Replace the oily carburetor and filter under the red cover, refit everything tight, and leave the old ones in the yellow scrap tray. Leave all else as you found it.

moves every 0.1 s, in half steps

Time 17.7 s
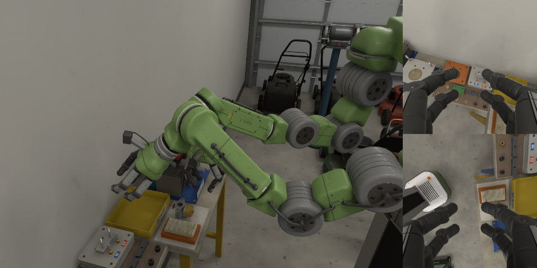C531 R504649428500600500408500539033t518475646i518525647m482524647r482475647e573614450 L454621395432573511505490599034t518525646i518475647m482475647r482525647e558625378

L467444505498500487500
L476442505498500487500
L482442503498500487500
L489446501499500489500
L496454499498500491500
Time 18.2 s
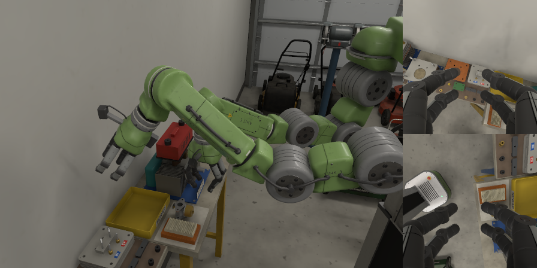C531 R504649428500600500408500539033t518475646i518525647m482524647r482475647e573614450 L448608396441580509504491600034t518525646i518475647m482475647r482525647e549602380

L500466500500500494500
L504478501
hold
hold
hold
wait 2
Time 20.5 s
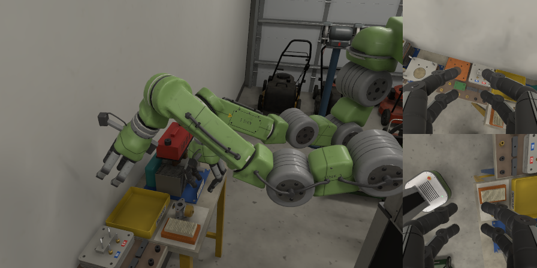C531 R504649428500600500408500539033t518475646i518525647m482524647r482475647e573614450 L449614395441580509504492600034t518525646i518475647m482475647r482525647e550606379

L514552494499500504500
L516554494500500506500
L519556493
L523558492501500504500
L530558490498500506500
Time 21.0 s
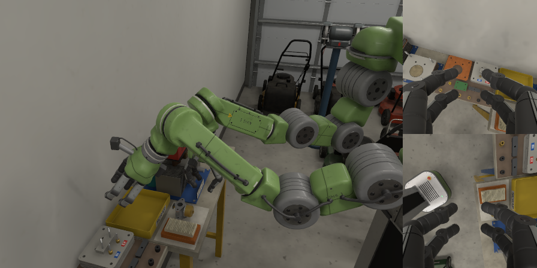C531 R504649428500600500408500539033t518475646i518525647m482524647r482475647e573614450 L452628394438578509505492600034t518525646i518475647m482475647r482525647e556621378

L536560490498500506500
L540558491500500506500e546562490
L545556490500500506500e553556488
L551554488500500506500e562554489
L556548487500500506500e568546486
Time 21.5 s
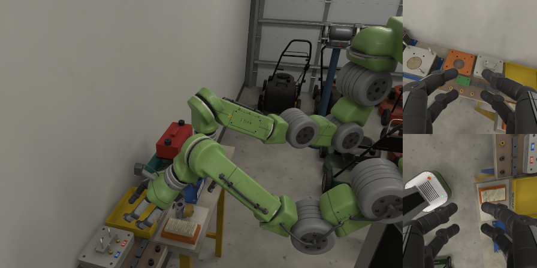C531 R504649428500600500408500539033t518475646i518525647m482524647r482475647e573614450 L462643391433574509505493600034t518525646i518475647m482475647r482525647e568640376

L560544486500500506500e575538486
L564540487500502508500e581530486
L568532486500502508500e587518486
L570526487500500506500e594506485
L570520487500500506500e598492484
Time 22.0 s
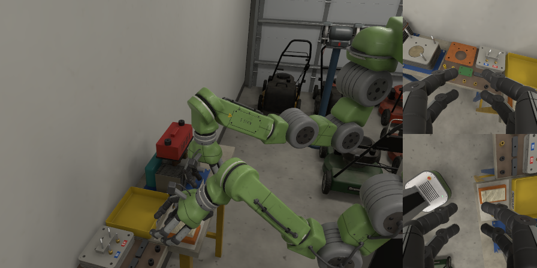C531 R504649428500600500408500539033t518475646i518525647m482524647r482475647e573614450 L479653388429569509506493600034t518525646i518475647m482475647r482525647e585655373

L570514487500500506500e602480484
L572506487501500504500e607466483
L570502487501498504500e611450482
L568498486e615436483
L568494486501498502500e618422482
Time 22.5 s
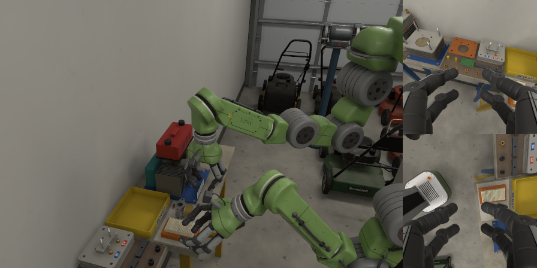C531 R504649428500600500408500539033t518475646i518525647m482524647r482475647e573614450 L497655384424565509506493600034t518525646i518475647m482475647r482525647e603664370

L566490488e607430483
L562488487e592436485
L556486487501498496500e579442487
L551486488e570448489
L553480490503498497500e569450491
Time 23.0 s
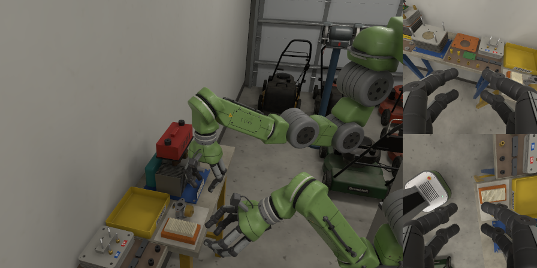C531 R504649428500600500408500539033t518475646i518525647m482524647r482475647e573614450 L510653381424564509505491600034t518525646i518475647m482475647r482525647e613667369

L566474488502498499500e578454489
L582466484504496499500e587456487
L597458482e595456488
L610450480e600456485
L619444478506494500500e604456486
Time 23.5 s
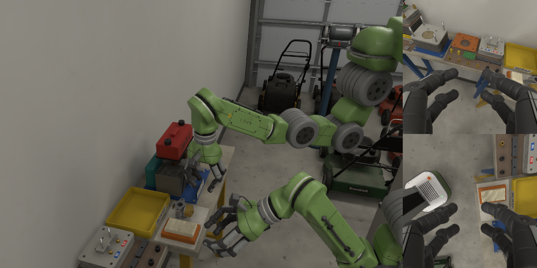C531 R504649428500600500408500539033t518475646i518525647m482524647r482475647e573614450 L510653381424564509505491600034t518525646i518475647m482475647r482525647e613667369

L626440476e606456485
L630436475e608456485
L634432474e611454484
L637430473e611454484
L639428471e611454484
L641428472e611454484
Le611454484
Le611454484
Le611454484
Le611454484
Le611454484
Le611454484
Le611454484
L502498501500500500500
hold
L462516508498502501500
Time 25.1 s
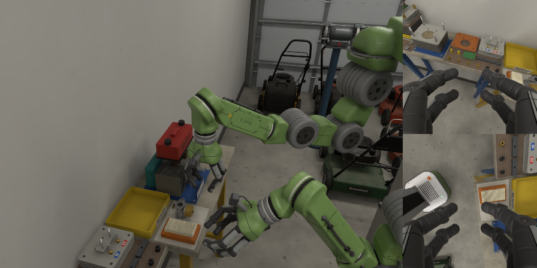C531 R504649428500600500408500539033t518475646i518525647m482524647r482475647e573614450 L509653381424564509505491600034t518525646i518475647m482475647r482525647e612666369

L394546522494506500500
L380552526494506500500
L429530517
L482508505
hold
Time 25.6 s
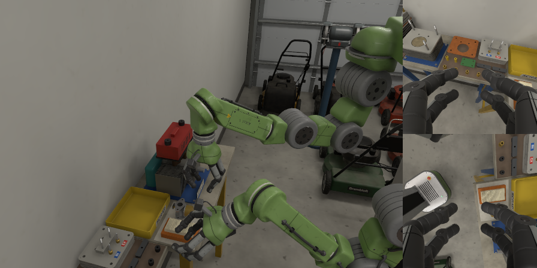C531 R504650428500600500408500539033t518475646i518525647m482524647r482475647e573614450 L490662385425565509508495600034t518525646i518475647m482475647r482525647e602663371

hold
hold
L502500501
L498504501
L498504501
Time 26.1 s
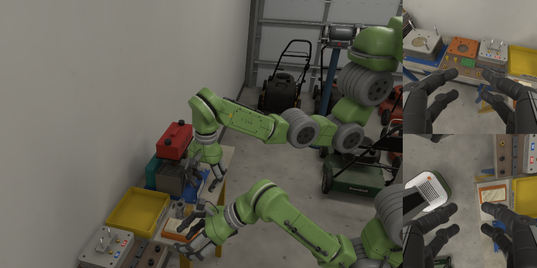C531 R505649428500600500408500539033t518475646i518525647m482524647r482475647e573614450 L491662385424564509508495600034t518525646i518475647m482475647r482525647e603664370

hold
hold
hold
L504498501
L499500502
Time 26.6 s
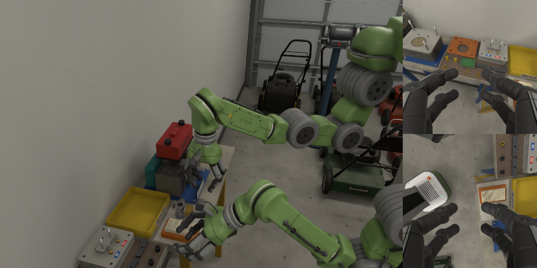C531 R504649428500600500408500539033t518475646i518525647m482524647r482475647e573614450 L491662385424565509508495600034t518525646i518475647m482475647r482525647e603664370

L491504504501500498500
L480510505501500496500
L469514506500500492500
L460516507499500489500
L454516510499500489500
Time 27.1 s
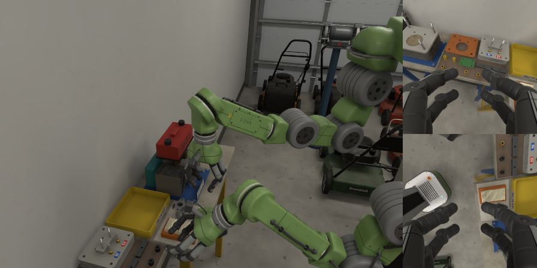C531 R504649428500600500408500539033t518475646i518525647m482524647r482475647e573614450 L484665386428568509508494600034t518525646i518475647m482475647r482525647e596661371

L447518512499500487500
L442518513498500485500
L440516514499498483500
L442512515499498481500
L444508515499500481500
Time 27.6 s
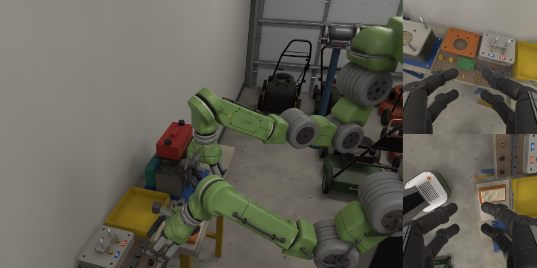C531 R504649428500600500408500539033t518475646i518525647m482524647r482475647e573614450 L469671390438578508506494600034t518525646i518475647m482475647r482525647e579650374

L448502514499500481500
L454498514497498480500
L461492512498498479500
R504498501 L470488510500500479500
L477484508499500481500
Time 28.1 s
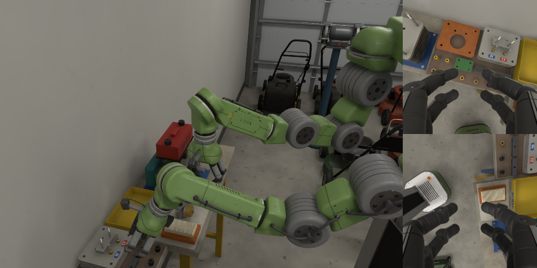C531 R504649429500600500408500539033t518475646i518525647m482524647r482475647e573614450 L457671393454589507504494600034t518525646i518475647m482475647r482525647e561631377

L485482508497498482500
L494476507497498482500
L501474504499498483500
Re494498498 L505474504500500485500e468430503
L508476502499500487500
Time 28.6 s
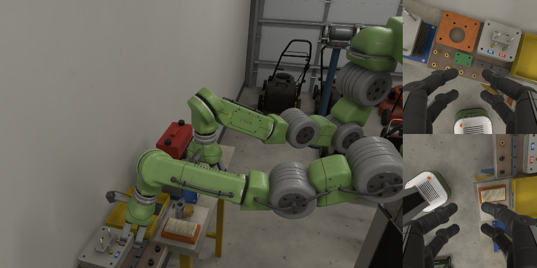C531 R504649429500600500408500539033t518475646i518525647m482524647r482475647e574614450 L455666394468595505502496600034t518525646i518475647m482475647r482525647e552611379

L513480499499500487500
L513480499498498491500
L515486498498498493500
L513490499499500496500
L511492499
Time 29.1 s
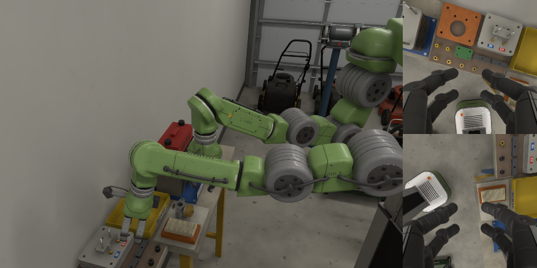C531 R504649429500600500408500539033t518475646i518525647m482524647r482475647e574614450 L456662395476597504501496600034t518525646i518475647m482475647r482525647e549601380

hold
hold
hold
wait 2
R504504499 L506488500
L498446499499500502500
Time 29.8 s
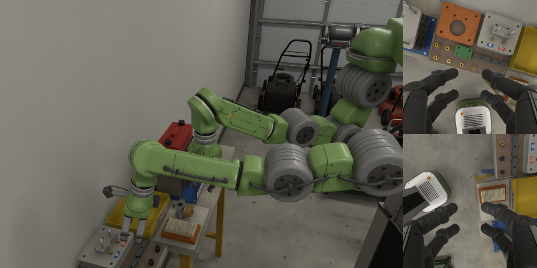C531 R504649429500600500408500539033t518475646i518525647m482524647r482475647e574614450 L457662395476597504501496600034t518525646i518475647m482475647r482525647e549601380

L487370501500500506500
R502496501 L487292501501500511500
L502254499501500511500
L517266499503500511500
L525326499502500509500
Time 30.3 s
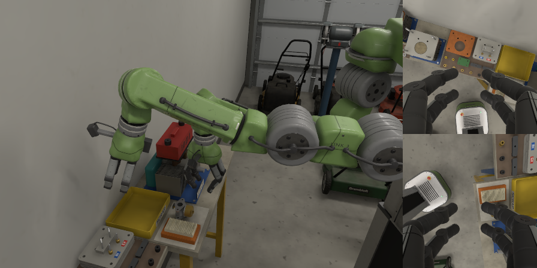C531 R504650429500600500408500539033t518475646i518525647m482524647r482475647e574614450 L453614395468595505502495600034t518525646i518475647m482475647r482525647e547576380

L521410498
L513472498500500500500
hold
hold
hold
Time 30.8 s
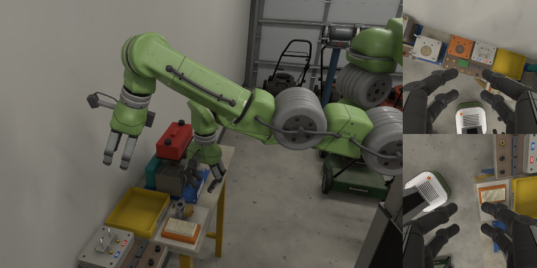C531 R504650429500600500408500539033t518475646i518525647m482524647r482475647e573615450 L455602395466594505502495600034t518525646i518475647m482475647r482525647e549569380

hold
L511494499
L511462499501500504500
L511400497502500513500
L516350496504500522500
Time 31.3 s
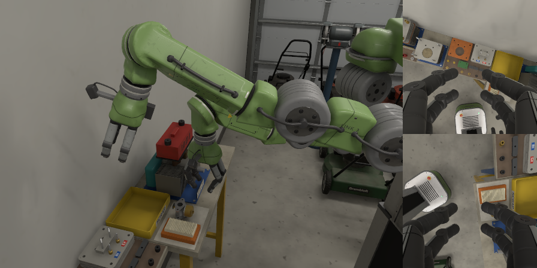C531 R504650429500600500408500539033t518475646i518525647m482524647r482475647e574615450 L455597395464593506502495600034t518525646i518475647m482475647r482525647e550563380

L522356496504500522500
R504498499 L520414497
L513470498
L507498498500500500500
L504504499
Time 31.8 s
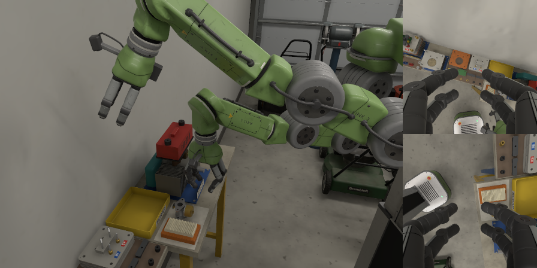C531 R504650429500600500408500539033t518475646i518525647m482524647r482475647e573615450 L457573395454589508503493600034t518525646i518475647m482475647r482525647e552556379

hold
hold
hold
L511498499499500502500
L511498497
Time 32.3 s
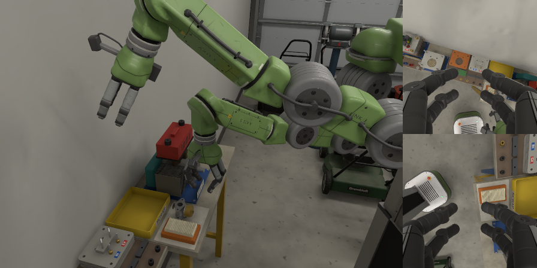C531 R504650429500600500408500539033t518475646i518525647m482524647r482475647e574615450 L456573395454588507503493600034t518525646i518475647m482475647r482525647e552557379

L511498497501500502500e496518499
L514500496
L520502495501500502500
L524500496
L526502495499500502500
